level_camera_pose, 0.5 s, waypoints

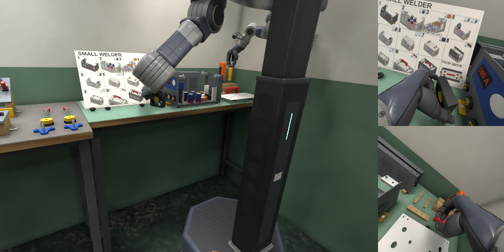R 281 67 1399, 0 100 0, -55 0 84, 8, tips 14 35 124, 23 58 125, 6 59 125, -10 40 66, -22 39 60. L -159 229 1082, 33 71 62, 88 0 -47, 65, tips 15 8 124, 15 -102 125, 6 -43 74, -10 -40 66, -21 -39 60. Base. Camera 1104, 2 34 94, 100 -5 0
R570517600500600500445500584008t500500500i500500500m500500500r500500500l500500500 L460557521533571562588500453065t500500500i500500500m500500500r500500500l500500500 B500500500

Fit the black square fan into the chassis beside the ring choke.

R570517600500600500445500584009 L460558521533571562588500453055t500494501i500507501
